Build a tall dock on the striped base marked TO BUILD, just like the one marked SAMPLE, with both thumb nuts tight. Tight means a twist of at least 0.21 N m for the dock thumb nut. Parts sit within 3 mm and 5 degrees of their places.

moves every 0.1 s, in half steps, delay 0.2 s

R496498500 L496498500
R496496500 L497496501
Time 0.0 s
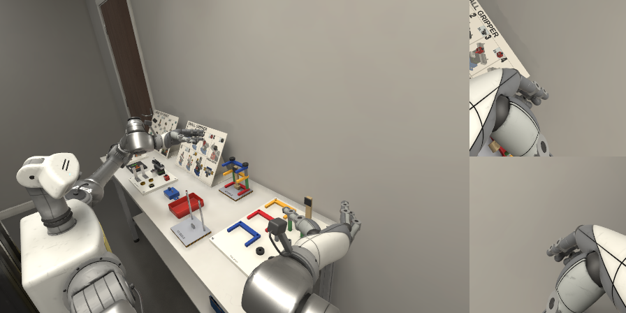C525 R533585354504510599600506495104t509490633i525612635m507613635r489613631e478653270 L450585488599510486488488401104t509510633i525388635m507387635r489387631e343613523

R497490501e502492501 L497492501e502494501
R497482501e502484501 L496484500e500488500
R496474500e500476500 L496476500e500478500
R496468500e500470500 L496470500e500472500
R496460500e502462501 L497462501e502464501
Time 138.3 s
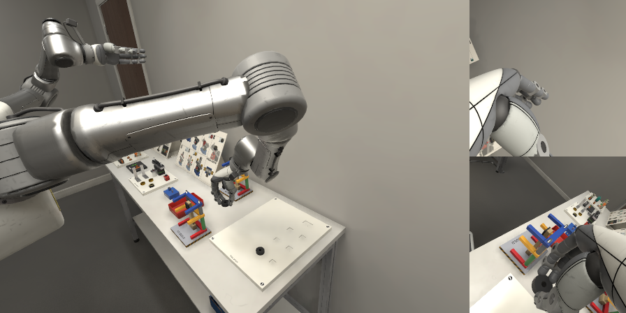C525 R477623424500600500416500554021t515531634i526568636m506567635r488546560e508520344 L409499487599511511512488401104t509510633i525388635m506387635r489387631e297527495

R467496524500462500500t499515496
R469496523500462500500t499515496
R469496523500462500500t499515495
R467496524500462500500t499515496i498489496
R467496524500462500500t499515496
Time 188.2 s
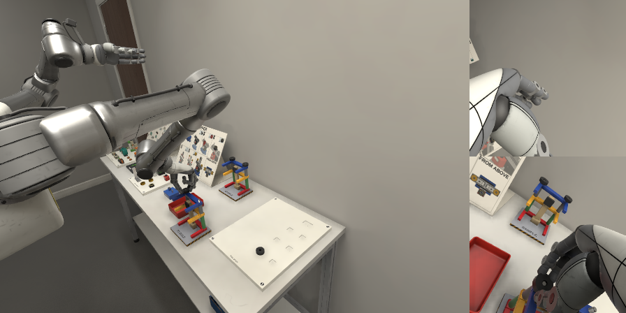C525 R435631459500600500583500555019t516532634i527568635m507567635r489547560e475529407 L409499487599510511512488401104t509510633i525388635m506387635r489387631e297528495

R497500503500508500500t503538483
R497500503500530500500t503538483
R497500503501544499500t503538483
R499502501501530499500t503538483
Rt503538483
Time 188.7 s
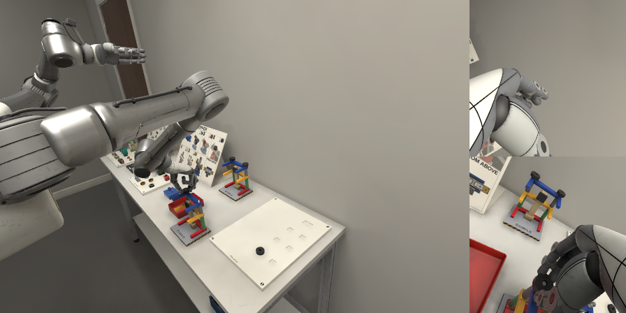C525 R435631459500600500590500544019t516532634i527568635m507567635r489547560e474530408 L409499486599511511512488401104t509510633i525388635m507387635r489387631e297528495

R499500501500502500500t503538483e492496506
Rt503538483
Rt503538483
R499500501500508500500t503538483
R499502501500532500500t503538483
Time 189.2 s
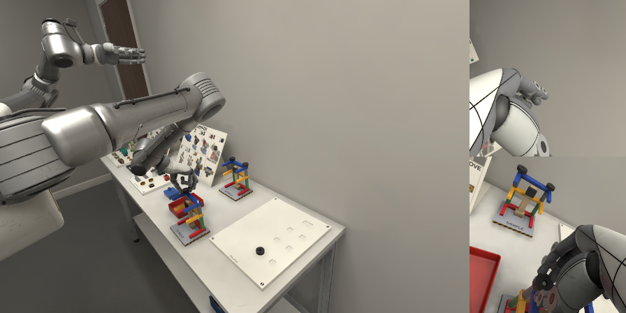C525 R435631459500600500593500536019t516532634i527568635m507567635r489547560e472531410 L409499487599511511512488401104t509510633i525388635m507387635r489387631e297528495

R499502501500544500500t503538483
R499500501500530500500t503538483
R499500501500512500500t503538483
Rt503538483
Rt503538483
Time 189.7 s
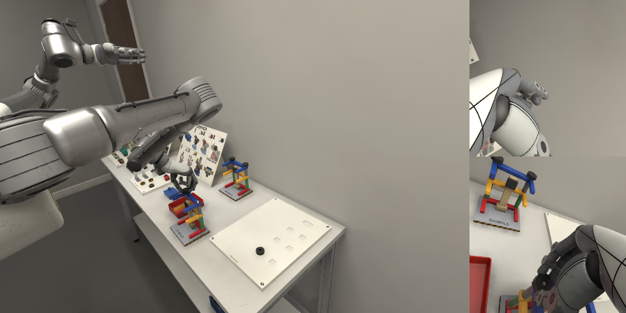C525 R435631459500600500599500514019t516532634i527568635m507567635r489547560e470534411 L409499487599510511512488401104t509510633i525388635m507387635r489387631e297528495

R500498497t503538483
Rt503538483
Rt503538483
Rt503538483
R500498497500500500500t503538483
Rt503538483
Rt503538483
